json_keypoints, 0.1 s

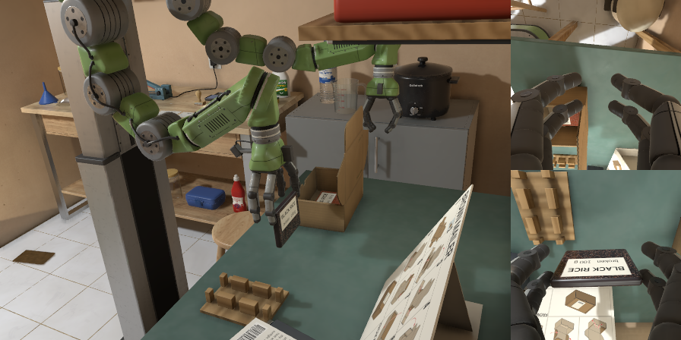R 525 -239 186, 8 -1 -100, 4 100 0, 103, tips 19 -60 146, 18 59 146, -18 61 147, -18 -61 147. L 627 314 174, 0 -18 -98, 100 2 0, 32, tips 18 24 147, 18 -24 146, -18 -24 147, -18 24 147. Base. Camera 911 -1050 672, -43 81 -41, 90 43 -9
{"right": {"points": [515.2, -238.1, 305.4, 522.5, -300.6, 186.1, 527.1, -177.4, 185.5], "thumb": [18.7, -59.9, 146.3], "index": [18.4, 59.4, 146.3], "middle": [-18.4, 60.9, 146.7], "ring": [-18.4, -61.0, 146.7]}, "left": {"points": [627.0, 335.2, 292.3, 653.1, 314.2, 174.2, 600.8, 313.1, 174.4], "thumb": [18.2, 24.2, 146.8], "index": [18.4, -24.1, 146.5], "middle": [-18.4, -23.9, 146.5], "ring": [-18.4, 23.9, 146.6]}, "base": [0.0, 0.0, 0.000]}

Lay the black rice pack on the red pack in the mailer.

{"right": {"points": [512.9, -182.6, 304.4, 523.4, -244.2, 184.9, 526.8, -121.0, 185.2], "index": [18.4, 59.5, 146.3], "middle": [-18.4, 50.9, 147.7], "ring": [-18.4, -50.9, 147.7]}, "left": {"points": [626.8, 334.9, 292.6, 652.9, 313.9, 174.5, 600.6, 312.8, 174.7], "thumb": [18.2, 24.2, 146.9], "index": [18.4, -24.1, 147.0], "middle": [-18.4, -23.8, 147.1], "ring": [-18.4, 23.6, 147.2]}}
